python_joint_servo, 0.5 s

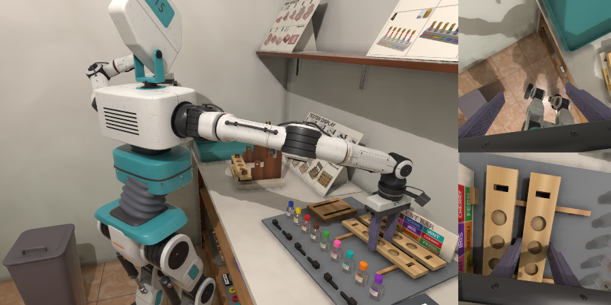R joints 79 94 -101 56 -76 71 -97, 255 -752 830, 0 0 -100, -84 55 0, 52. L joints 123 61 -91 116 -62 107 -90, 351 266 1116, 0 0 -100, 50 -86 0, 128. Torso joints 358. Base. Camera -590 -781 1407, 77 53 -36, 57 -82 -1
right.servo_j([1.371, 1.641, -1.771, 0.985, -1.332, 1.244, -1.686])
right.gripper.move(0.052)
left.servo_j([2.148, 1.059, -1.583, 2.022, -1.085, 1.875, -1.577])
left.gripper.move(0.128)
torso.move(0.358)
base.move(0.000, 0.000, 0.000)

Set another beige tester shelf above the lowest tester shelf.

right.servo_j([1.483, 1.742, -1.578, 1.219, -1.527, 1.482, -1.493])
right.gripper.move(0.041)
left.servo_j([2.151, 1.057, -1.582, 2.019, -1.083, 1.878, -1.577])
torso.move(0.357)
